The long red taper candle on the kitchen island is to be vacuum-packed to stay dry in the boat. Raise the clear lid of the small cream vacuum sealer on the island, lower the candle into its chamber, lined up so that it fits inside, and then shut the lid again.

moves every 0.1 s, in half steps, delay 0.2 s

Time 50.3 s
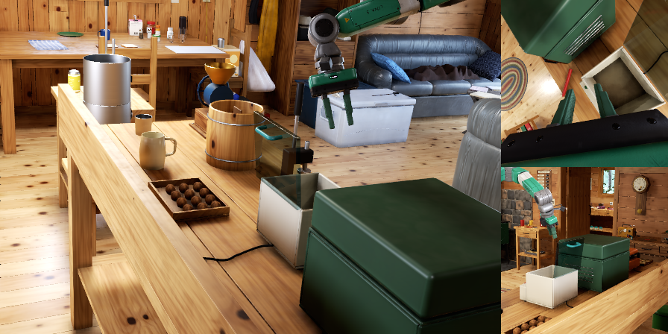C521 R562606606525590464403526498034e625519644

R584566501507522510500
R584568501507522510504
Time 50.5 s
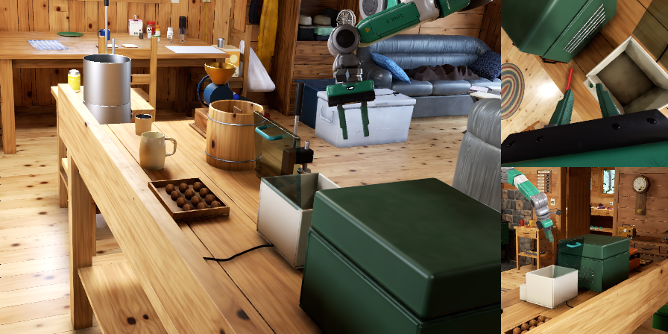C521 R571613607519592465403523507039e636521648

R581572500505522511500
R581574500505522511500e572532546
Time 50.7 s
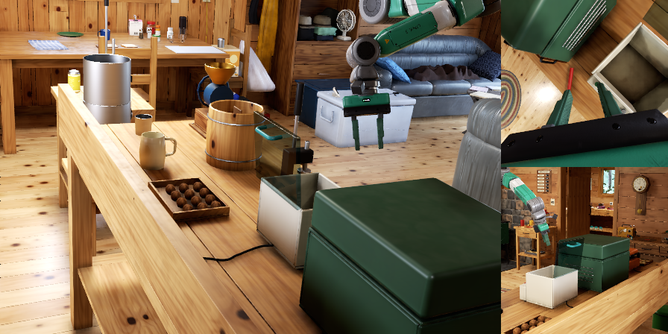C521 R580620607513593466403519515044e645525652

R578574502503522512500e560532545
R575576501503522512500e552534542
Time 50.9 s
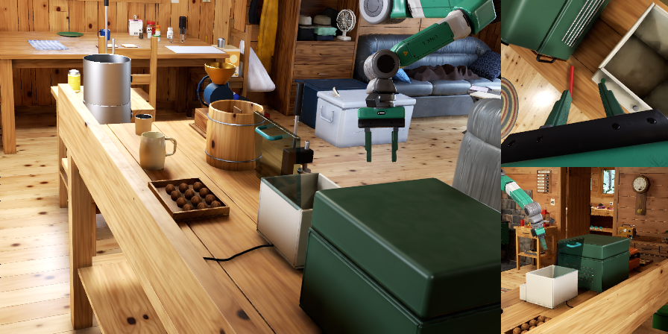C521 R589627607507594467404515523048e654529657

R572580500503520512500e544536537
R572582498503520512503
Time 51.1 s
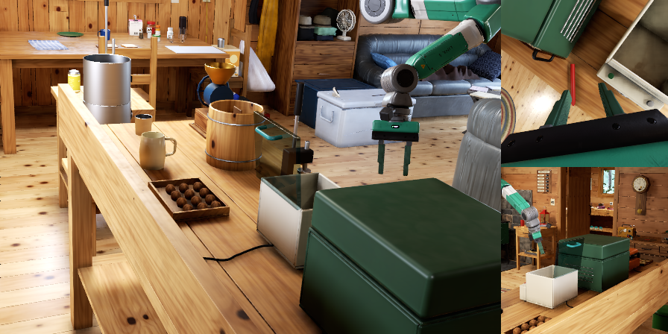C521 R597635607500595468406511531048e660532661

R567584498502520510500
R565582497500516509500e540582548
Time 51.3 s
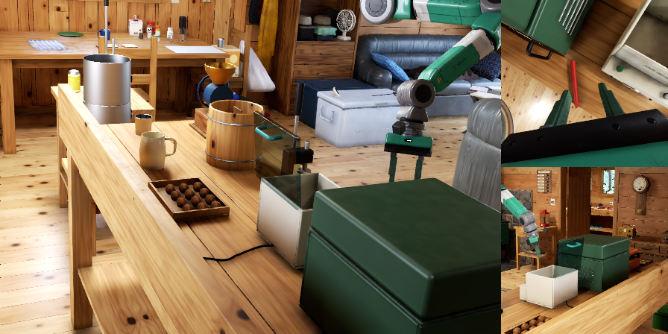C521 R605643607494595469408506538048e665535665

R553576495500510504500e536592549
R541566499501506502500e516570530
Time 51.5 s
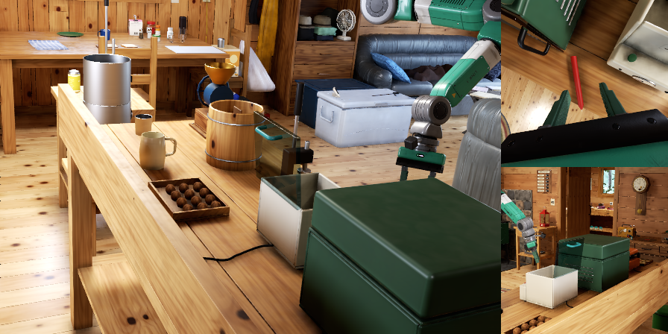C521 R612652607488595471411502545051e667540668

R523546492e501546511
R514528496e500534509
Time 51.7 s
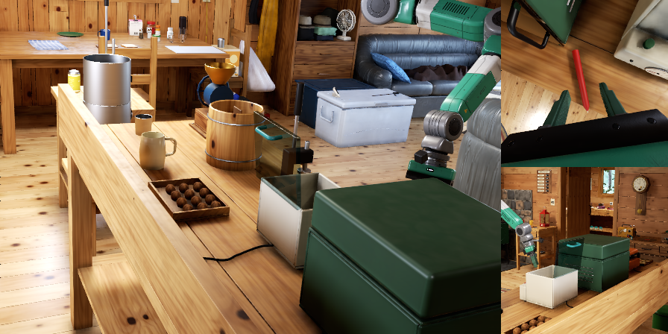C521 R618661607485595472413500549051e671550673

R504514498e501520506
Re502506504
